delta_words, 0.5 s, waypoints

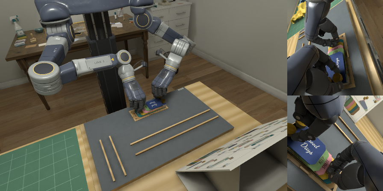R -58 526 578, -9 99 -5, 56 1 -83, 0, tips 14 41 124, 23 48 124, 6 49 125, -10 43 58, -21 41 52. L 43 505 639, 0 100 -1, 74 0 67, 7, tips 13 -30 125, 18 -61 126, 7 -45 69, -10 -41 62, -21 -41 55. Base. Camera 571, -4 61 79, 100 6 0

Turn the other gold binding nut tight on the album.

R left 2 down 7 tipleft 1t501506498i500499500m500498499r500500500l500500500 L right 1 down 1 near 1 close 7t496485498i505515497m500500499r500500500l500500500 B500500500
